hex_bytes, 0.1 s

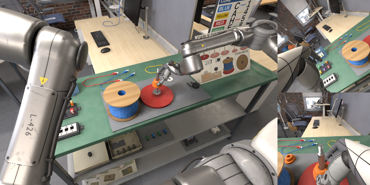R 86 550 676, -57 82 -4, -5 1 100, 22, tips 14 22 134, 17 71 135, 7 49 67, -11 47 60. L -218 305 342, 0 100 0, 36 0 -93, 74, tips 9 10 133, 16 -112 134, 7 -47 80, -11 -44 72. Base. Camera 1526, -2 69 73, 100 3 0

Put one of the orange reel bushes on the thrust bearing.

79B7FD89C800800800EEF8008008008008008008008008008008008008008008008008008004A0800800800800800800800800800800800800800800800
